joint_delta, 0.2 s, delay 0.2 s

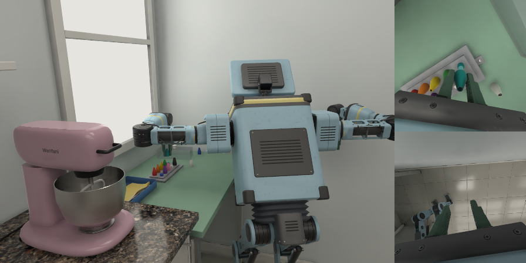R joints 118 109 -76 142 100 -97 48, 262 -434 116, 0 0 -100, -25 -97 0, 42. L joints 104 93 -70 115 93 -92 43, 379 497 86, 0 -1 -100, 36 -93 1, 25. Torso joints 360. Base. Camera -1231 402 609, 97 -5 -24, -6 -100 -3

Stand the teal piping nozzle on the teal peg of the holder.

L475500482505483540503495
